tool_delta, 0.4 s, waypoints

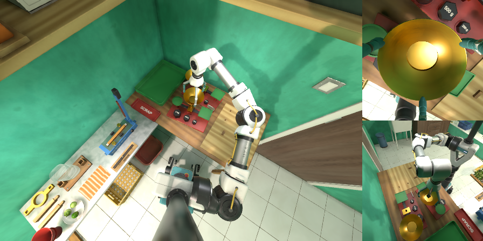R 88 726 492, 0 100 1, 88 0 -47, 138, tips 0 -75 199, 64 37 200, -66 39 199. Camera 935, 0 92 38, 100 0 0

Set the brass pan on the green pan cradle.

R465396515501500502485t500513501i482489502m519489502
